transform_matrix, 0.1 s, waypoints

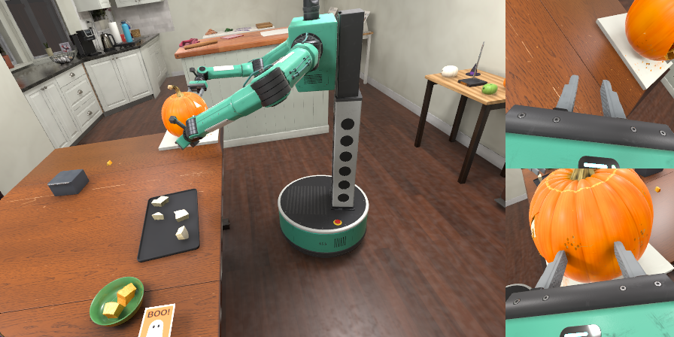R 760 -92 974, 8 90 -42, 100 -9 0, 70. L 616 436 942, 62 -53 -58, -48 -84 26, 34. Base. Camera 38 1480 1489, 22 -82 -54, -98 -18 -12
right matrix: 0.040 0.996 0.082 0.760 0.419 -0.091 0.904 -0.092 0.907 -0.002 -0.421 0.974; gripper: 0.070
left matrix: 0.620 -0.479 0.621 0.616 -0.115 -0.839 -0.532 0.436 0.776 0.259 -0.575 0.942; gripper: 0.034
base: 0.000 0.000 0.000

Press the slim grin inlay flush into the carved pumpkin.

right matrix: 0.031 0.996 0.081 0.759 0.425 -0.087 0.901 -0.088 0.905 0.006 -0.426 0.974
left matrix: 0.762 -0.238 0.602 0.614 -0.049 -0.948 -0.313 0.557 0.646 0.209 -0.734 0.912
base: 0.000 0.000 -0.001
